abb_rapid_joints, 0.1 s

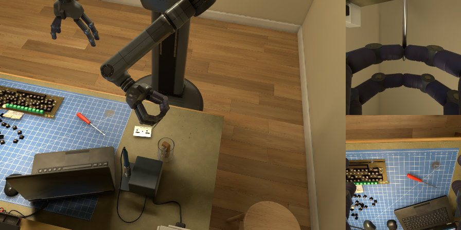R joints 108 80 -94 115 -81 101 125, 476 -307 336, 0 0 -100, 0 100 0, 151, tips 22 -87 176, 22 87 176, -22 87 176, -22 -87 176. L joints 107 -3 -136 65 -109 98 -143, 735 142 225, 41 84 -37, -90 44 0, 0, tips 22 9 155, 22 -9 156, -22 -7 156, -22 7 156. Torso joints 678. Camera 1443 279 1188, -61 -9 -79, -20 98 5
T_ROB_R: MoveAbsJ [107.7,80.1,-93.6,114.7,-81.4,101.3,125.4], vmax, fine, tool0;
T_ROB_R: g_MoveTo 151.3;
T_ROB_R: Set_thumb [22.1,-87.4,176.0];
T_ROB_R: Set_index [22.1,87.2,176.1];
T_ROB_R: Set_middle [-22.1,87.2,176.1];
T_ROB_R: Set_ring [-22.1,-87.2,176.1];
T_ROB_L: MoveAbsJ [107.2,-3.2,-135.6,65.2,-108.9,97.8,-142.5], vmax, fine, tool0;
T_ROB_L: g_MoveTo 0.0;
T_ROB_L: Set_thumb [22.1,9.1,155.4];
T_ROB_L: Set_index [22.1,-8.6,155.7];
T_ROB_L: Set_middle [-22.1,-7.1,155.9];
T_ROB_L: Set_ring [-22.1,7.2,155.8];
Set_torso [677.8];

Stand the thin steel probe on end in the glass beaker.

T_ROB_R: MoveAbsJ [107.7,80.2,-93.6,114.7,-81.4,101.2,125.3], vmax, fine, tool0;
T_ROB_L: MoveAbsJ [105.4,-4.4,-139.3,63.5,-119.8,101.3,-143.6], vmax, fine, tool0;
T_ROB_L: Set_thumb [22.1,2.9,151.8];
T_ROB_L: Set_index [22.1,2.0,149.1];
T_ROB_L: Set_middle [-22.1,4.4,149.2];
T_ROB_L: Set_ring [-22.1,-4.3,149.2];
